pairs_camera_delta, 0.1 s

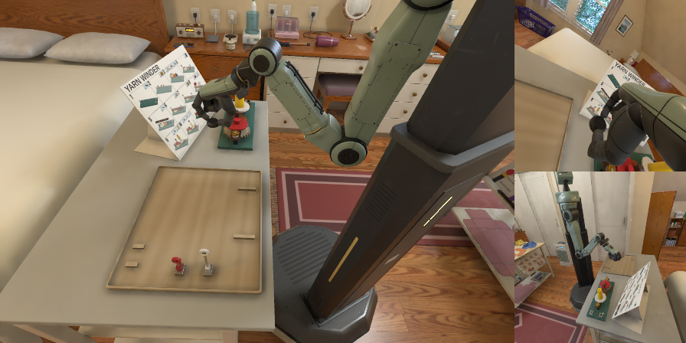R -135 -153 760, -15 68 72, -92 -37 16, 17, tips 23 31 129, 23 80 131, 8 54 76, -13 51 67. Base. Camera 630, 5 -71 -70

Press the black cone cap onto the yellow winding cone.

position x=+2 y=-39 z=+36 rotation rx=+0.9 ry=+2.7 rz=+3.0 grip=-15 thumb thumb_x=+0 thumb_y=+5 thumb_z=-2 index index_x=+1 index_y=-7 index_z=-2 middle middle_x=+0 middle_y=+0 middle_z=+0 ring ring_x=+0 ring_y=+0 ring_z=+0 | base forward=+0 left=+0 turn_left=+0.0
